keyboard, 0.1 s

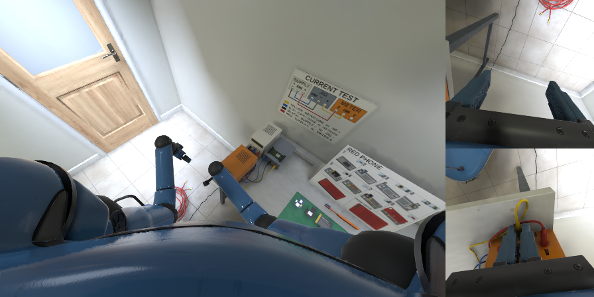R 4 861 319, 15 98 16, -70 -1 71, 10. L -245 793 435, 14 97 21, -83 0 56, 94. Base. Camera 906, 0 85 53, 100 0 0

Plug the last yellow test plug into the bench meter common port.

R> d2 w2 x10
